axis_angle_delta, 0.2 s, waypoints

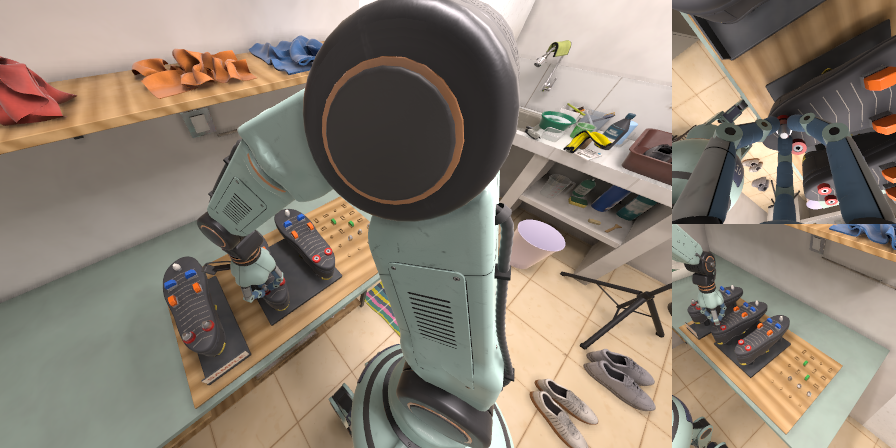R 355 153 175, 0 0 -100, 54 -84 0, 13, tips 0 -14 146, 13 5 146, -12 8 146. Base. Camera 35 163 714, 53 -40 -75, -60 -80 0

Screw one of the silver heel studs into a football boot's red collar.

position: 0.0 0.0 0.0; gripper: 0.0; thumb: 0.0 1.0 -0.5; index: -1.7 -0.4 -0.8; middle: 1.3 -1.1 -0.8
base: 0.0 0.0 0.0
